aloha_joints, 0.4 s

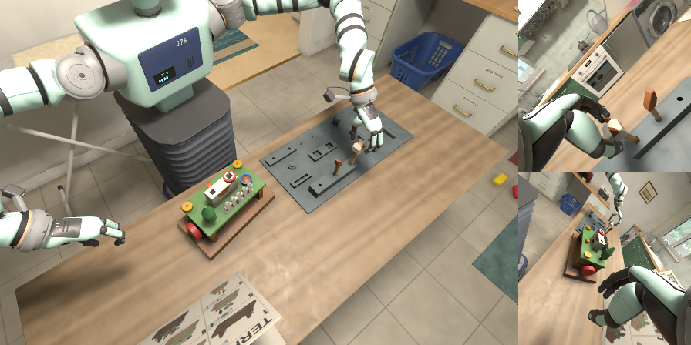R joints 45 109 -38 104 156 -70 -34, 429 -392 190, 0 0 -100, 53 85 0, 29, tips 12 18 104, 20 60 105, 5 60 105. L joints 94 68 -86 94 88 -58 65, 618 228 132, 2 -3 -100, -99 13 -2, 41, tips 13 -12 104, 20 -67 105, 5 -66 105. Torso joints 231. Base. Camera 767 -285 699, -40 37 -84, 69 73 -1
[1.644, 1.193, -1.496, 1.638, 1.541, -1.015, 1.135, 0.51, 0.013, -0.012, 0.104, 0.020, -0.067, 0.105, 0.005, -0.066, 0.105, 0.781, 1.904, -0.656, 1.810, 2.730, -1.228, -0.590, 0.36, 0.012, 0.018, 0.104, 0.020, 0.060, 0.105, 0.005, 0.060, 0.105, 0.231, 0.000, 0.000, 0.000]

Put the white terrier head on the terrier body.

[1.630, 1.188, -1.497, 1.638, 1.522, -1.003, 1.141, 0.50, 0.013, -0.015, 0.104, 0.020, -0.064, 0.105, 0.005, -0.064, 0.105, 0.781, 1.904, -0.656, 1.811, 2.730, -1.228, -0.591, 0.36, 0.012, 0.018, 0.104, 0.020, 0.060, 0.105, 0.005, 0.060, 0.105, 0.231, 0.000, 0.000, 0.000]
